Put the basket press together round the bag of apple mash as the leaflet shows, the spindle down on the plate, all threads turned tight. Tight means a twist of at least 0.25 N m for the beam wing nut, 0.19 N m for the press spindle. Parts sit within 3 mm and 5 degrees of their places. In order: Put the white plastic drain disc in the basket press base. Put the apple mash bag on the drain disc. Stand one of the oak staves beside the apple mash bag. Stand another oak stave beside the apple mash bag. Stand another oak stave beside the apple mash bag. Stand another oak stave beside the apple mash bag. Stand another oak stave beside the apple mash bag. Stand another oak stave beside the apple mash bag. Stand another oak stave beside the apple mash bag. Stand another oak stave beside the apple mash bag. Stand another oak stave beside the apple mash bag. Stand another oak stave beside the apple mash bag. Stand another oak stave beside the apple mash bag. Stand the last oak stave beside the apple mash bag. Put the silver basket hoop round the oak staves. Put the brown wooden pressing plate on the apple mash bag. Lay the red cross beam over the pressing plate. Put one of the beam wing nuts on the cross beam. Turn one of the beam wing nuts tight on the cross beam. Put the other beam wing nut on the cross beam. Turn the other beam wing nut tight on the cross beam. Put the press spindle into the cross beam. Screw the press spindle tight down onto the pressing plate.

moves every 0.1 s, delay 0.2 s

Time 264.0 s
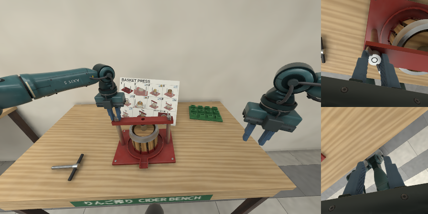C534 R583577314500600500591500459034e634525260 L454588355500600500600500496021e409529295 E498534

L500500500500503500513
hold
hold
hold
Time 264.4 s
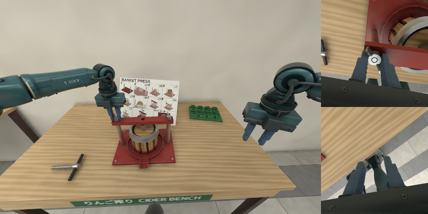C534 R583577314500600500591500459034e634525260 L454588355500600500600500492034e409529295 E498534

L500498500500500500500
L500489500
L498478499
L492475494498504500500
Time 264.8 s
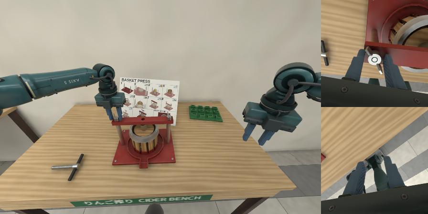C534 R583577314500600500591500459034e634525260 L454586355500600500600500492034e409528295 E498534

L483479488495510500508
L470491480491517502500
L461502474488524503500
L460509473486527504500
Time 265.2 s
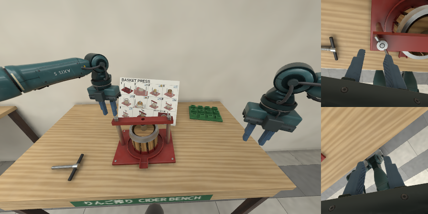C534 R583577314500600500591500459034e634525260 L446578350498600493598501478042e405525291 E498534

L461512475486528506500
L463513477487528508500
L464513478488528509500e493495493
L464512480489528510500e494489492
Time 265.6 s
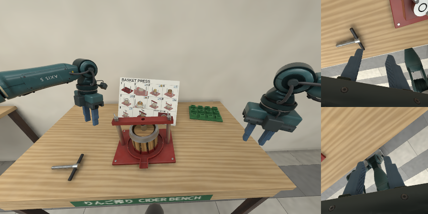C534 R583577314500600500591500459034e634525260 L429582339482596477580500441042e399527288 E498534

L464513481491529512500
L463517481492529513500
L463522482493527513500
L464529483494525513500
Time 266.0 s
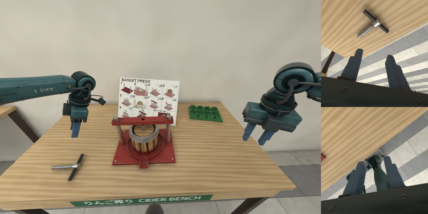C534 R583577314500600500591500459034e634525260 L413589330456587476548501412042e395525283 E498534

L467537485496524512500
L473544488498519510500
L480548491499513507500
L488550494499508505500
